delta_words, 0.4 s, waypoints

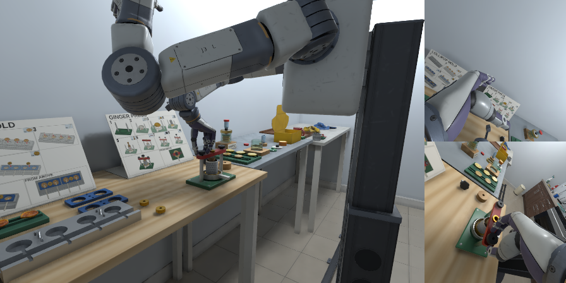R -38 224 956, 0 100 -1, 70 0 71, 33, tips 15 23 125, 24 70 125, 7 71 125, -10 40 66, -22 39 60. L -219 -237 816, 17 34 93, 98 -9 -15, 96, tips 15 12 123, 21 -106 124, 4 -106 125, -13 -107 122, -28 -104 102. Base. Camera 368, 0 19 98, 100 -1 0

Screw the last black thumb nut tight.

R right 0 ccw 53 close 1t500499500i500500500m500500500r500500500l500500500 L right 0 B500500500
